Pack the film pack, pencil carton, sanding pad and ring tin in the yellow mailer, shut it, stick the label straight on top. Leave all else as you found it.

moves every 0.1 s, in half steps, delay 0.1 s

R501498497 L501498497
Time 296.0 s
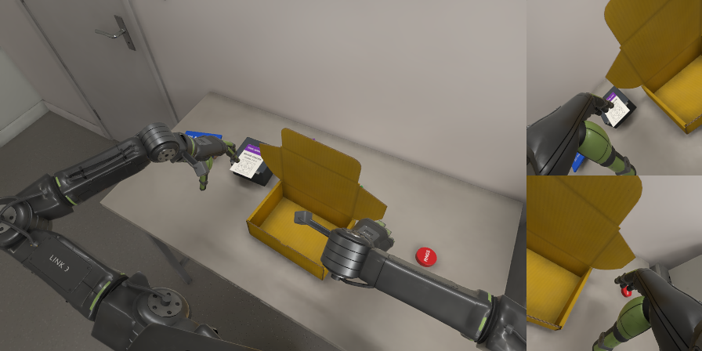C553 R538676331500600500567500574096t515488623i521606624m504606625r487607622l472604602e584624265 L459671387500600499433499426096t515512623i521394624m504394625r487393622l472396602e379625326

hold
Ri501500500r500489501l500498501
Ri502500500m501500500r500458494l502476507
Rm502500500r502437467l506446496
Rm502500500r503451448l507440468
Ri501500500r502479458l505464455
Rl501490466
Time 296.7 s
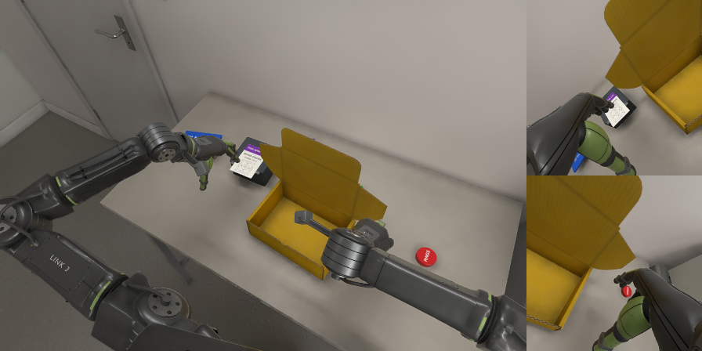C553 R538676331499600500567500574096t515488623i523606624m506606625r490540579l478540585e584624265 L459671387500600499433499426096t515512623i521394624m504394625r487393622l472396602e379625326

Rl500501485
Rr500500498
Rr500500498l500501497 Lt500501499i500498499
Rr500500498 Lt500508497i500491496m500495498r500498499
Rr500500498 Lt499515492i500484491m500490494r500492495l499495497
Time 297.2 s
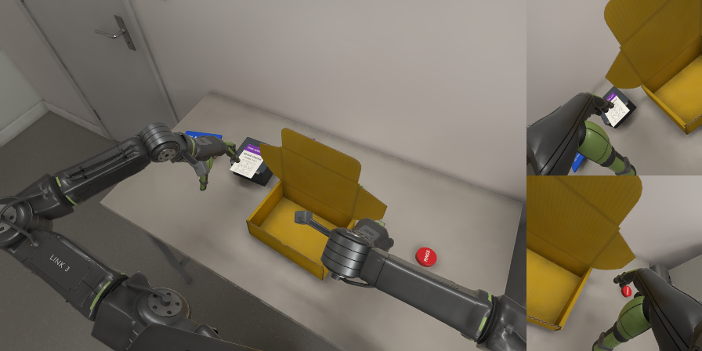C553 R538676331499600500567500574096t515488623i524605624m506606625r490539569l478539560e584624265 L459671387500600499433499426096t515512623i521394624m504394625r487393622l472396602e379625326

Lt501520487i500479485m500482487r500485490l499489492
Rr500501499l501500500 Lt501516487i500484488m500482486r500483488l498483485
Rr500501499 Lt500510491i500490490l499487488
Lm500494495r500492494
Li500498497m500497498r500494495l499496495
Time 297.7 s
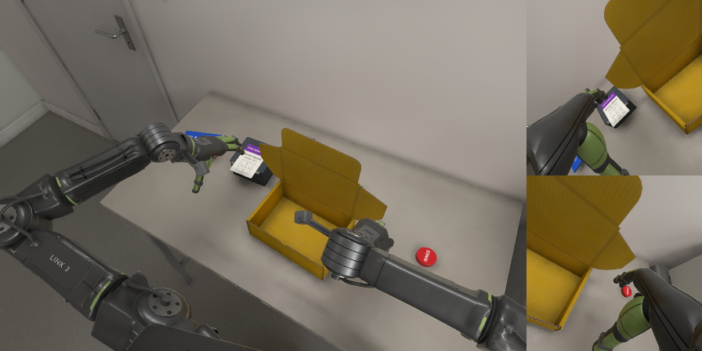C553 R538676331499600500567500574096t515488623i524605624m506606625r490540567l479539560e584624265 L459671387500600499433499426096t515536607i521371609m504371609r487374608l470379588e379625326

Rt500501500i500499500m500499500 Lt500500499l499497496
R505498485501504502500t500512501i500485501m500488500
R516498465500512504500i500485501
R530496441499520507500t500513501i500488500m500488500 L500496496
R541496419498528512500t500505500m500495500
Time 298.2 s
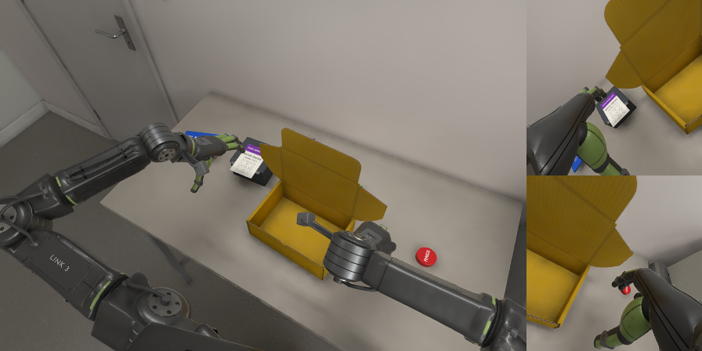C553 R540676327497600500571502570079t515499624i524591625m506595625r490540567l479539560e587624261 L459671387500600499433499426096t515536606i521370607m504369608r487369604l470377586e379625326

R548494405496532512500t500504500m500495500
R551496402496534512500t500503500i500498500m500498500e543488425
R549496403497534514500t500512500i500494500m500494499r500500498l500500498e539478413
R549496403497534514500t500505500i500498500m500498500r500500499l500499500e535490410
R549496401494534513500t500498500i500502500l500500501e536502406
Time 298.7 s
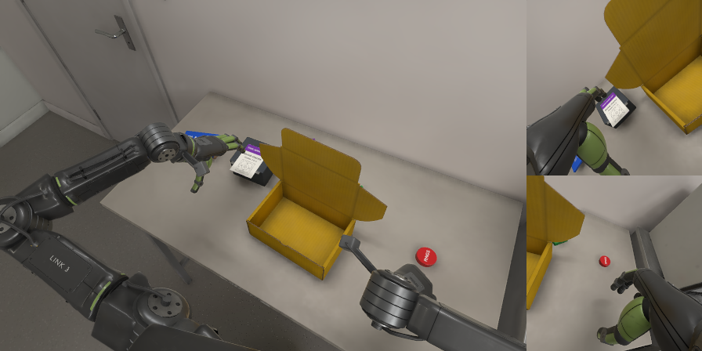C553 R553675302485599501588513546061t515510625i524584625m506587625r490540566l479539559e599622239 L459671386500600499433499426096t515536606i521370607m504369608r487369604l470377586e379625326

R550496400494534513500r500500501l500500501
R551496402497534514500
R551496402497534514500
R549496403496534512500
R548496405496534512500
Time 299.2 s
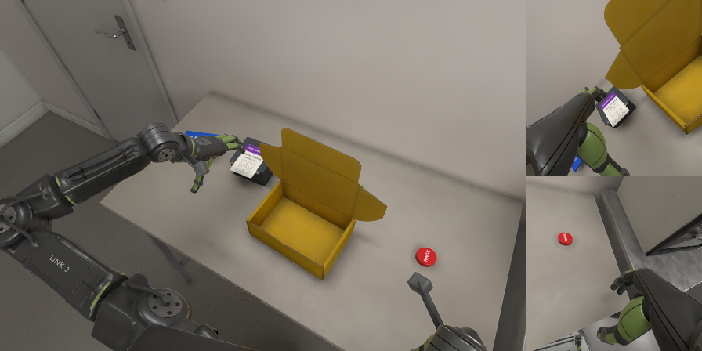C553 R566674276474596505595525516067t515506625i524588625m506588625r490540566l479539560e605627209 L459671386500600499433499426096t515536606i521370607m504369608r487369604l470377586e379624326

R541498419496528512500
R529498439497520510500
R517498463498512505500
hold
hold
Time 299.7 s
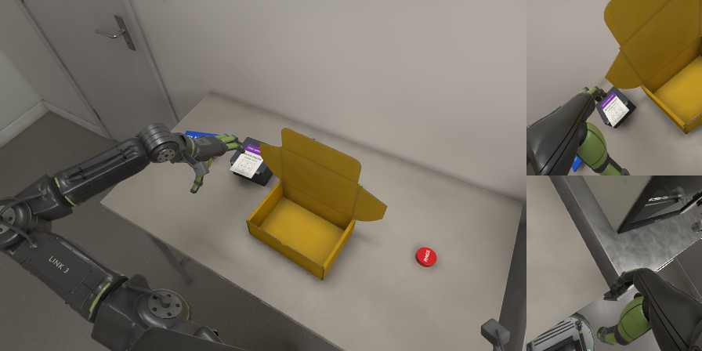C553 R574674260468594509594533497067t515506625i524588625m506588625r490540566l479539560e602631191 L459671386500600499433500426096t515536606i521370607m504369608r487369604l470377586e379624326

hold
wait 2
R502498499
hold
hold
R501500497
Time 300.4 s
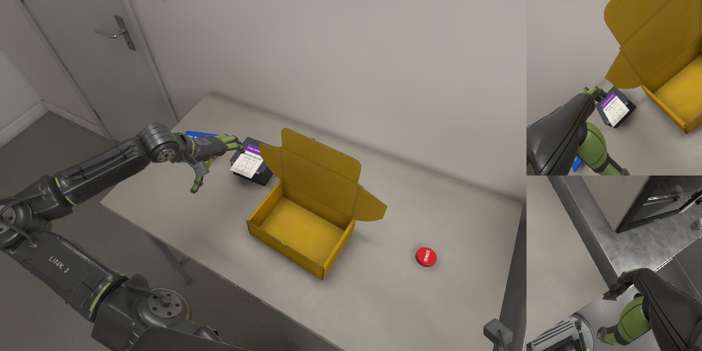C553 R574674261468594508594533497067t515506625i524588625m506588625r490540566l479539560e602631191 L459671386500600499433499426096t515536606i521370607m504369608r487369604l470377586e379624326

B502504503
B507515510
R499498503 B513529520
B518541528
B521549533
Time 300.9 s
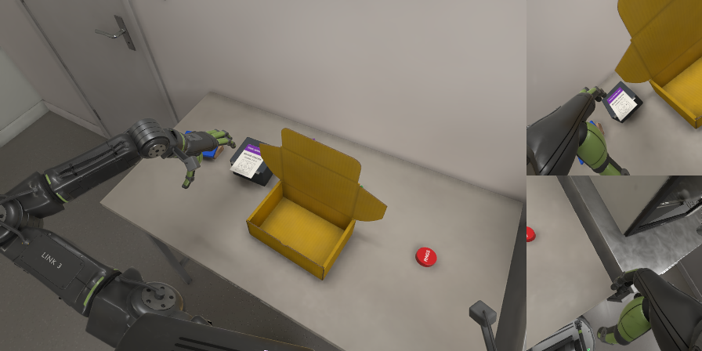C553 R569674275467594507594533502067t515506625i524588625m506588625r490540566l479539560e600631209 L447670395500600500437500422096t515536606i521370607m504369608r487369604l470377586e370624331

B522552535
B521550534
B519543530
B514532522
B508518513
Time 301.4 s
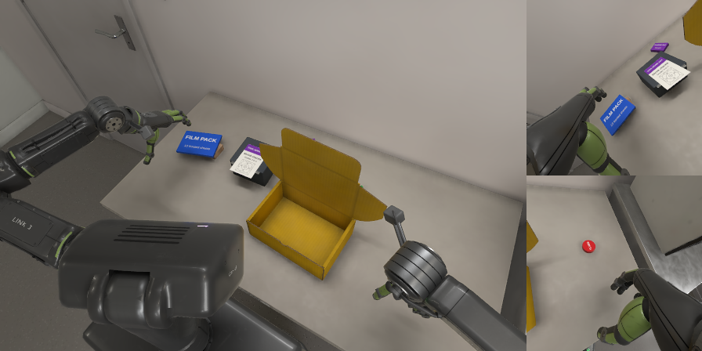C553 R551674311467594502594532512067t515506625i524588625m506588625r490540566l479539560e591631246 L416672416501600499447499415096t515536606i521370607m504369608r487369604l470377586e349624342

hold
hold
hold
hold
hold
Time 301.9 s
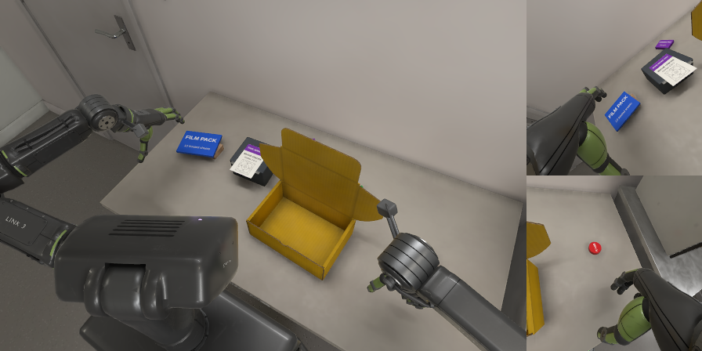C553 R552674311466594503594533513067t515506625i524588625m506588625r490540566l479539560e591631248 L416670415500600500447500415096t515536606i521370607m504369608r487369604l470377586e348624342

hold
hold
hold
hold
R509502501500508500500 L513502512497496503500t500493507i500511509m500511509r500511509l502510510
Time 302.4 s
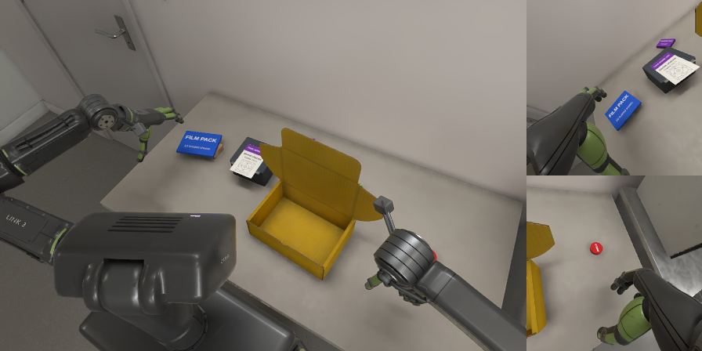C553 R551674312467594503594533513067t515506625i524588625m506588625r490540566l479539560e591631248 L415671416500600499447499415096t515536606i521370607m504369608r487369604l470377586e348624342

R516504507500514500500 L526508528492494507500t500488510i500512510m500512510r500512510l502511511
R523508514501522502500 L539518543488492509500i500512509m500513509r500512510l502512510
R528510517503526501500 L544522551491488510500t500492506i500511508m500511508r500512508l500505504
R533510517503530501500 L546528557495482509500t500495503i500504503m500505503r500506504l500502502
R535510516501532502500 L551534562499480509500t500496502i500505503m500505503r500505503
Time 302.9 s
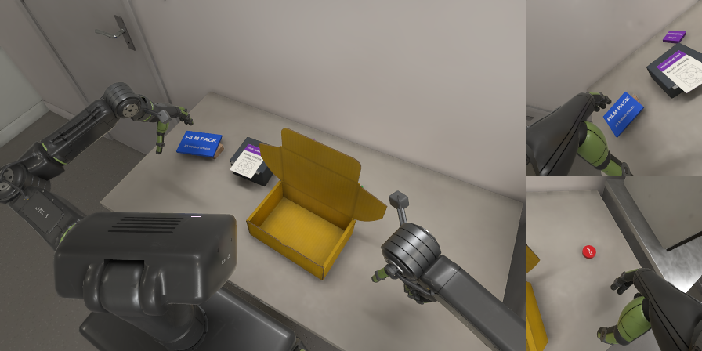C553 R557676316467594511594534494067t515506625i524588625m506588625r490540566l479539560e591633249 L425676427494599491456489411096t515522618i521387620m504387622r487387618l472392600e359648365

R536512516501534502500 L547542563507480506500t500496502r500502501
R537512517503536501500 L534554562513480501500t500497502i500503501m500501501
R537510517503536501500 L512562556519482494500t500497500i500506502m500503501
R535510516503536501500 L494566550523484487500t500503498i500501500m500501500e482508481
R533510517502536499500 L486558540523488487500t500499501i500499500m500499500
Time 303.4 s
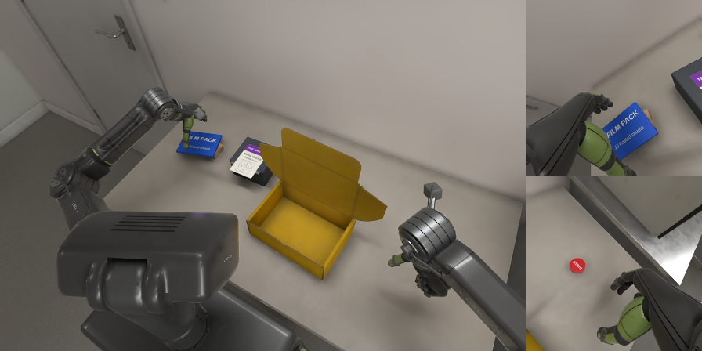C553 R567679321471593522586536465067t515506625i524588625m506588625r490540566l479539560e592634252 L431692443497600501473500404096t515518619i521393622m504391623r487389619l472392600e368661372

R533510519502536499500 L485544528517494489500m500499500
R535510518503534501500 L491526516510496494500i500499500
R535512518503534501500e501498513 L496508506506498498500
R529510514503530501500
R522504511503522501500
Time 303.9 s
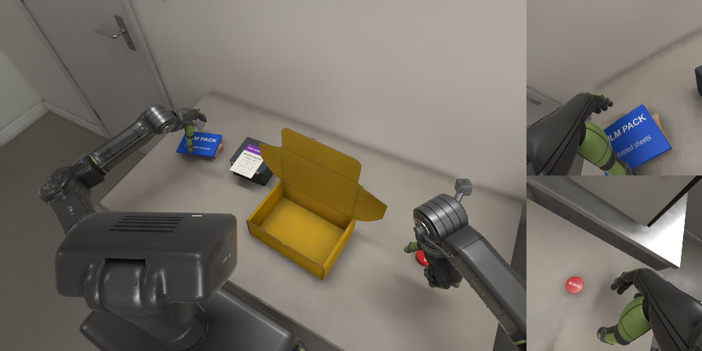C553 R576683327478592532571537440067t515506625i524588625m506588625r490540566l479539560e592635256 L429699448502600509477509403096t515517621i521390622m504389623r487389619l472392600e365661369

R512502504500514500500
R506500500500506500500 L499498498
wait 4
L501496497
R497498497
L500494496
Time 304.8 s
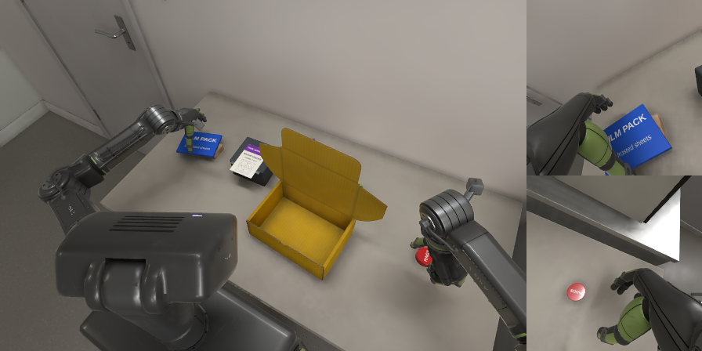C553 R578683328480592533567538436067t515506625i524588625m506588625r490540566l479539560e592635256 L430699448502600509477509403096t515517621i521390622m504389623r487389619l472392600e365661369

hold
L499496498
hold
L501502497
L501516497
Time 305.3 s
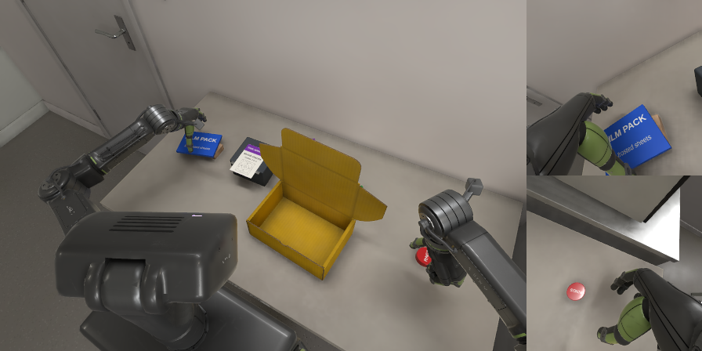C553 R578683328480592533567538436067t515506625i524588625m506588625r490540566l479539560e592635257 L430699448502600509477509403096t515517621i521390622m504389623r487389619l472392600e365661369

L501532497
L501536497
L501534497t500495502i500506503m500506502r500506502l500507504
L501530497t500488503i500512503m500513502r500512502l500511507
L501524497t500488503i500512503r500511502l500509505
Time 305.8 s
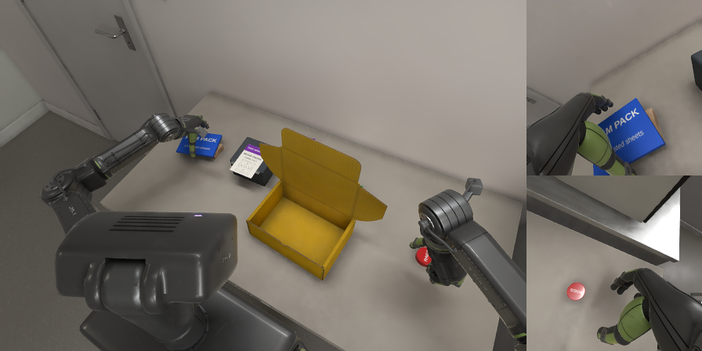C553 R578683328480592533567538436067t515506625i524588625m506588625r490540566l479539560e592635257 L430708448502600509477509403096t515512623i521396625m504396625r487395621l472398603e365664369

L501512497i500510501m500513501r500513501
L499506498t500505499i500502501m500500501r500506500l500503502
Lt500499500i500504501m500501500
Lt500492501i500505501r500499500
R499498498 L499506496t500491502i500507501m500503500r500501500
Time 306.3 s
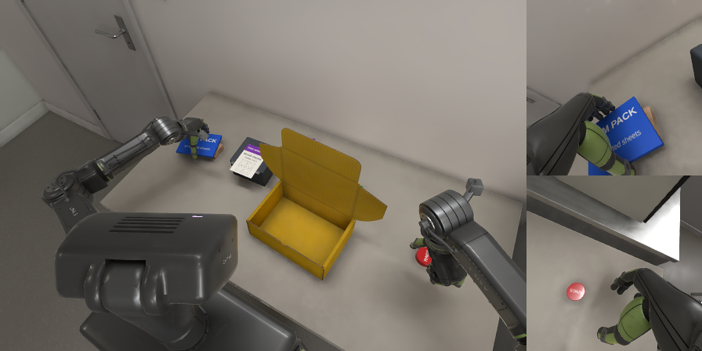C553 R578683328480592533567538436067t515506625i524588625m506588625r490540566l479539560e592635257 L430709448502599510477510403093t515509623i521401625m504401625r487405621l472405607e365665369

Lt500490503i500511501m500510500r500504500l500501500
L499506496t500487504i500514501r500509500l500505502
Lt500485504r500507500
Li500511501m500506501r500504500
Lt500485503i500509500m500506500r500501500
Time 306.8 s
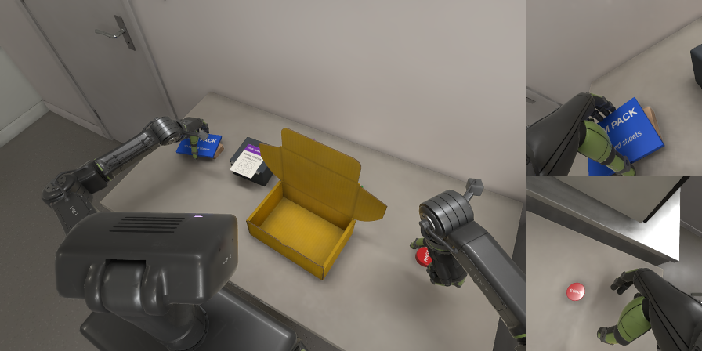C553 R578683328480592533567538436067t515506625i524588625m506588625r490540566l479539560e592635256 L430709448502599510477510403093t515511623i521404625m504403625r487409621l472411609e365664369

L500504496t500490503i500507501m500505500
L500500496
L499492496
L499482496
L499464498
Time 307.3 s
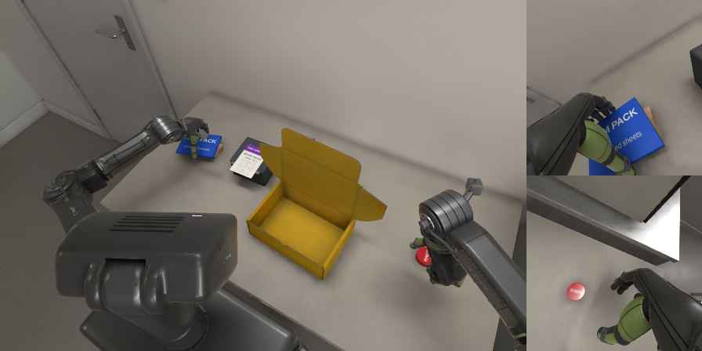C553 R578683328480592533567538436067t515506625i524588625m506588625r490540566l479539560e592635256 L430708448502600509477509403093t515512623i521404625m504403625r487409621l472411609e365664369

L501452497
L501456497t501489503
L499468496
L499482498
L499492498
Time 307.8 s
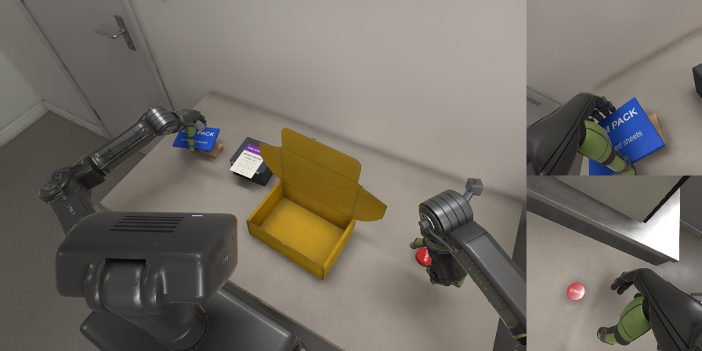C553 R578683328480592533567538436067t515506625i524588625m506588625r490540566l479539560e592635256 L430699448502600509477510403093t516512623i521404625m504403625r487409621l472411609e365662369

hold
hold
R502508514501508502500 L514490486501506502500t499490502
R503518535500516504500 L530482468497514503500
R505528554499524507500 L550476452496524506500
R505534565497532510500 L562472440495532509500t499489503
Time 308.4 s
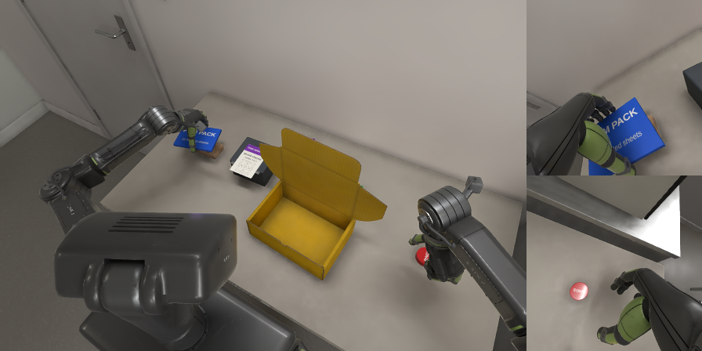C553 R578686333481592534561539431067t515506625i524588625m506588625r490540566l479539560e592636264 L434697443501600508470508405092t515511623i521404625m504404625r487409621l472411609e366662370

R504534563498536512500 L564470433495534509500
R503528557498536512500 L560470429495534509500t500486503i500508500r500502500
R502522547497534510500 L555474428494534507500
R499518539497534510500 L553478427496536506500
R498514533496536510500 L547480429495536504500
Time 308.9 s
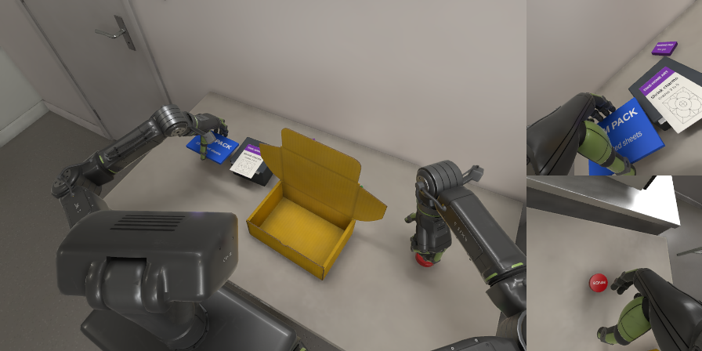C553 R579694349483591537531541414067t515506625i524588625m506588625r490540566l479539560e589640280 L450690426495600504441501419092t515511623i521404625m504404625r487409621l472411609e371664374

R498510527496536510500 L543484429495536504500t500486503i500509501m500506500
R498508522495536509500 L536488429495536504500t500485503i499510501
R497508520495536509500 L533490426496536501500
R496506521494534511500 L527494427496536500500
R494506522494534511500 L523498428496536500500
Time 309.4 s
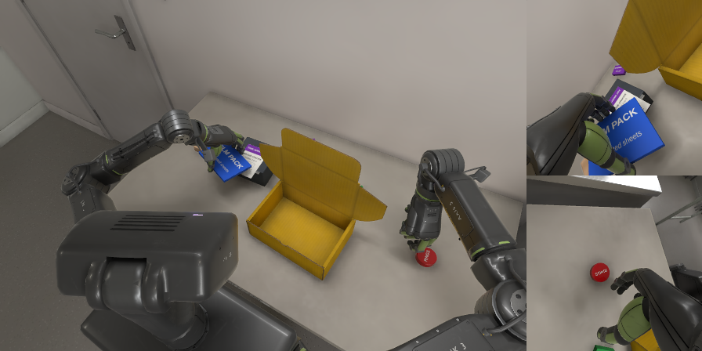C553 R578698357487592537497537407067t515506625i524588625m506588625r490540566l479539560e585642290 L461687407494600503418496443091t515511623i520404625m504404625r487409621l472411609e374665376

R492506523493534509500 L517502429496536500500
R489506522495536509500 L515504429497536499500
R486504523495536509500 L515504429497536497500
R484504524494534511500 L517504431497534497500
R483504526494534511500 L521502435497534497500
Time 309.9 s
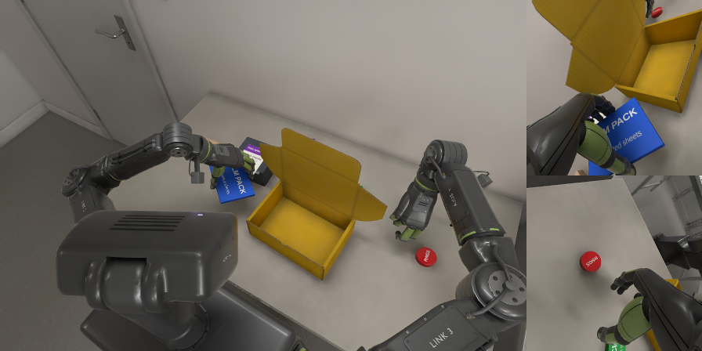C553 R576699364490593535463529412067t515506625i524588625m506588625r490540566l479539560e581645298 L466688388496600502403496474091t515511623i520404625m504404625r487409621l472411609e374666376

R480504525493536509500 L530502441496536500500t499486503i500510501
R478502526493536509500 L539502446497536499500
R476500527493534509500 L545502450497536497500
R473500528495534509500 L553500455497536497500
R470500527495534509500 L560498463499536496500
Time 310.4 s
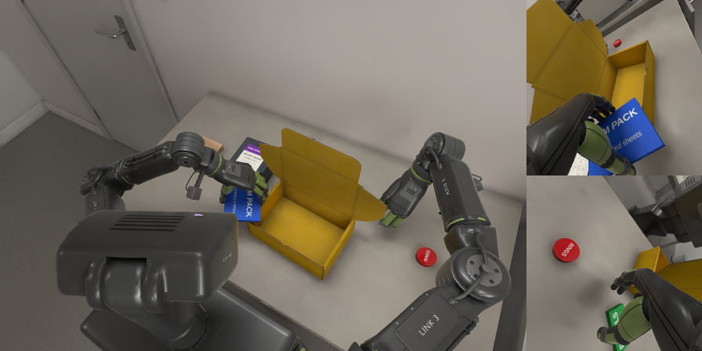C553 R570701371492595530434518427067t515506625i524588625m506588625r490540566l479539560e576647305 L475689373498600500400498508092t515511623i521405625m504404625r487409621l472411609e387673381

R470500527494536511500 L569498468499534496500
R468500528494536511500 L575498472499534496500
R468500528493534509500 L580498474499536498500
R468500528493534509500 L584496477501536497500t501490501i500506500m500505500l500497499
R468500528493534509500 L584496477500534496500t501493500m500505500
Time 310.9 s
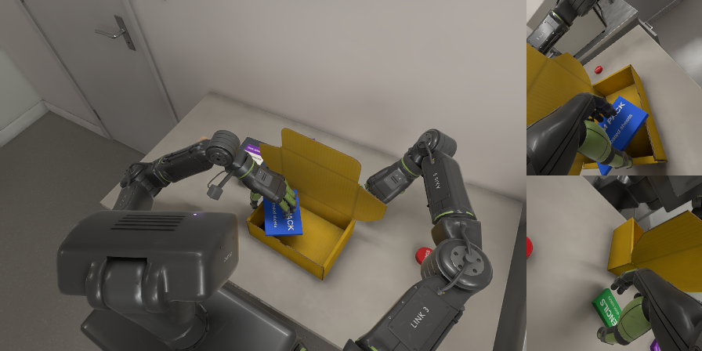C553 R561701379493596526413507452067t515506625i524588625m506588625r490540566l479539560e572650310 L496689366500600499408500540070t515497626i520414626m504409625r487411621l472411609e413678386

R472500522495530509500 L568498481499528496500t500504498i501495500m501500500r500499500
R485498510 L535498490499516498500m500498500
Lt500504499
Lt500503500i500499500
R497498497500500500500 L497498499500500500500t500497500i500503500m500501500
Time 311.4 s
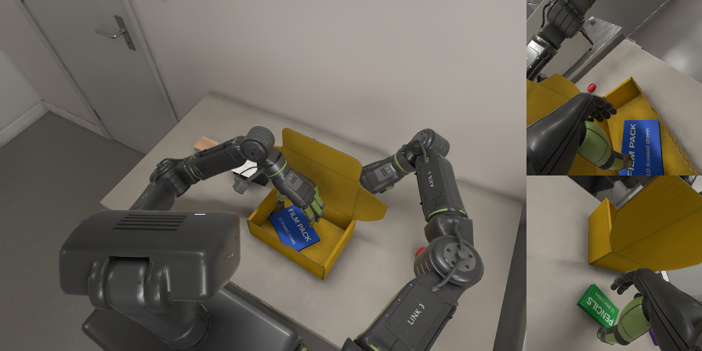C553 R557702383493597524406501467067t515506625i524588625m506588625r490540566l479539560e571651311 L507689363501600499417502555073t515498625i521410626m504411625r487410621l472408608e423677386

R496498501500504500500 L499500498500496500500t500499500i500501500m500499500r500497500l500498499
R491498506499508503500 L499502498500490500500t500506499i500491500m500491500r500491500l500494497
R488498507497510503500 L499506496500480500500t500515497i500483498m500483499r500485500l500490495
R486498508499510503500 L497508497500470500500t500516497i500485498m500483499r500488499l499485492
R490498506499508503500 L497510497500466500500t500510498i500490498m500490499r500491499
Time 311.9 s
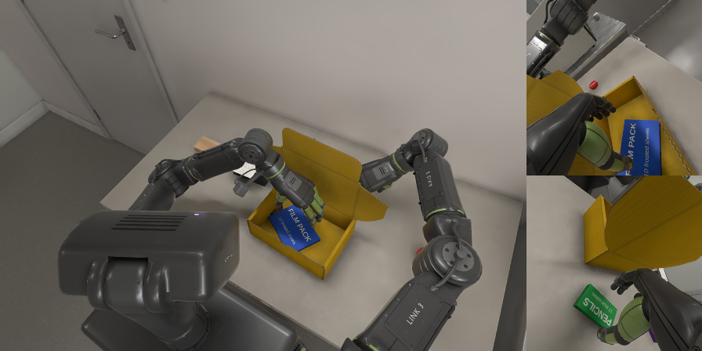C553 R555702385492597523404499472067t515506625i524588625m506588625r490540566l479539560e570651311 L507690362501600499411502546094t515508623i521399625m504398625r487398622l473403606e421679386

L497510497502466499500r500495499
L498512494502466499500
L499512496500464500500
L499510496500464500500
L497510497500466500500
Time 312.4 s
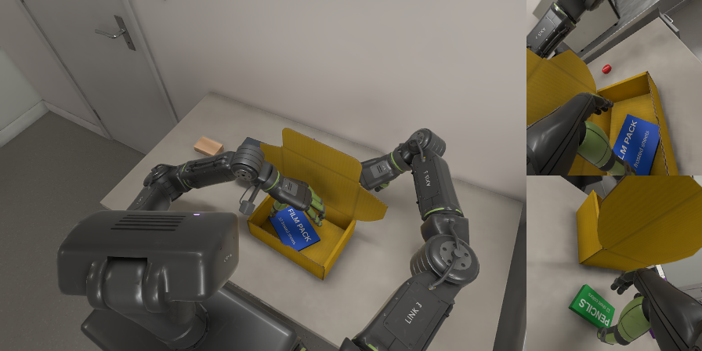C553 R554702386492597523403498475067t515506625i524588625m506588625r490540566l479539560e570651312 L507693362501600499401502515096t515515622i521392623m504392624r487391620l472395602e418681385

L497512497500466500500
L499512496500466500500
L498510494502466499500
L499510496502466499500
L499512496500466500500
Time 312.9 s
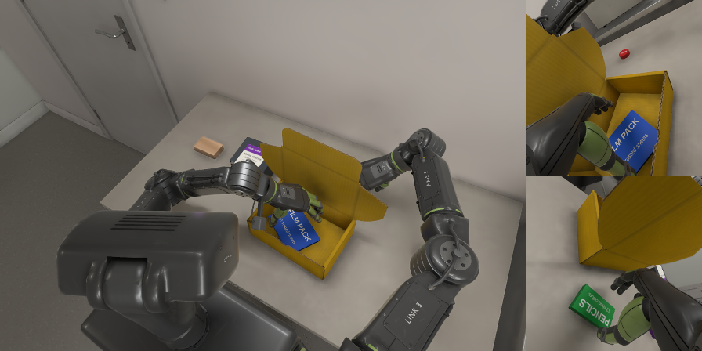C553 R554702386492597523403498475067t515506625i524588625m506588625r490540566l479539560e570652312 L506697362502600500402502482096t515515622i521392623m504392624r487391620l472395602e419685383

L499512496500466500500
L497508497500470500500
L499506496500478500500
L499502498500488500500
hold
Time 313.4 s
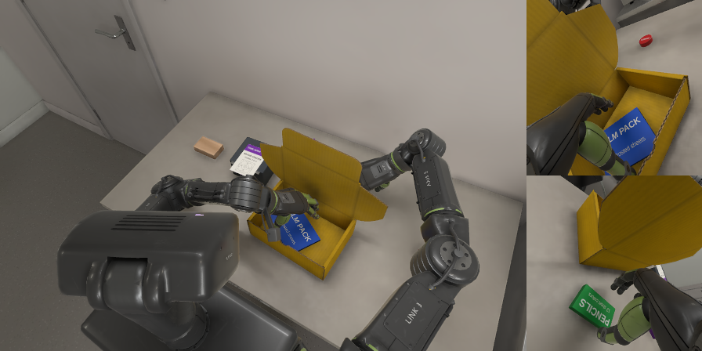C553 R554702386492597523403498475067t515506625i524588625m506588625r490540566l479539560e570652312 L506700361502600500410502457096t515515622i521392623m504392624r487391620l472394601e422688380

hold
hold
R497500497 L499502498
R497514497 L498520501
R497530497 L500540504
R497536497 L500548504502498499500
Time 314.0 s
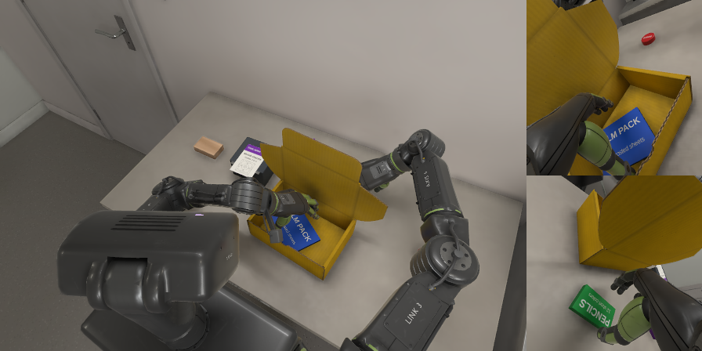C553 R554704385492597523403498475067t515506625i524588625m506588625r490540566l479539560e570653312 L506703362501600500410501457096t515515622i521392623m504391624r487391620l472394601e420690379

R497532499t500505500i500494500m500494500 L499546503
R499528498t500511500i500488500m500488500 L500540500500500500500
R499524496t500511500i500488500m500488500 L499530498
R499514496t500510500i500488500m500488500 L499514498
Rt501500500i500499500m500500499
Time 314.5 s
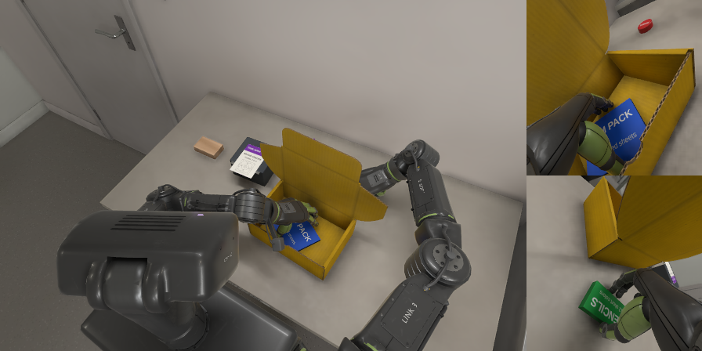C553 R554712385492597523403498475049t515513625i524577625m506577626r490540566l479539560e569657312 L506714362501600501410502456096t515515622i521392623m504391624r487391620l472394601e416694376

Rt501506499i500499499m500499499r500500498l500500499
Rt501512498i499497499m500497498r500500497l501500497 Lt500494502i500507502m500506501r500505501l500506503
Rt501514498i499495499m500495499r500500497 L500500500t500488503i500514502m500512501r500511501l500510506
Ri500493499m500493499r500500497l501501497 Lt500489502i500511501m500511501r500511501l500510505
Rr500500497 Li500504500m500513500r500513500
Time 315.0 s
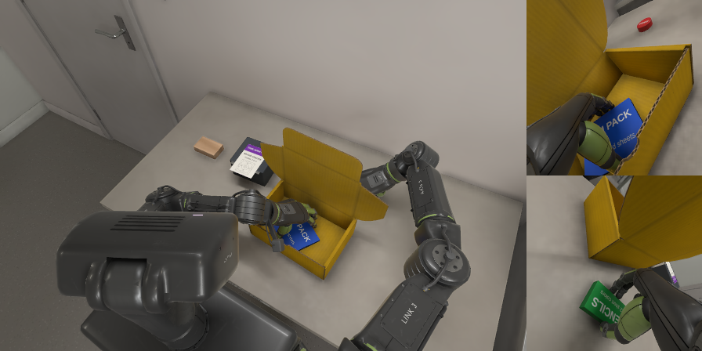C553 R554712385492597523403498475048t515515624i523577625m506577625r490540563l479539557e568657312 L506714363502600501410502456095t515510623i521401625m504399625r487399621l472403606e416694376

R499504498r500500497l500500498 Lt501500500m500500501r500501500l500501500
Rt502513499i499493500r500500497l500500498 Lt500494502i500504501r500501500
Lt499488503i500506502m500499501r501502501
Rr500501497l500501498 Lr501502501
Lt499484504i500512501m500506500l501503502
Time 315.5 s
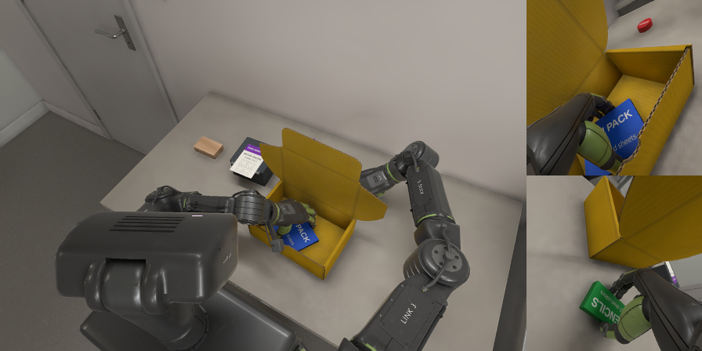C553 R554712385492597523403498475047t515514624i523577625m506576625r490540559l479540554e568657312 L506714362502600501410502456093t515510623i521402625m504401626r487401621l472405607e416694376

Lr500502500
Rm500494499r500501499l500501498 L499502498r500501500
Lt500484504i499509501
R499506498 L499504498
Rr499501499
R499504498
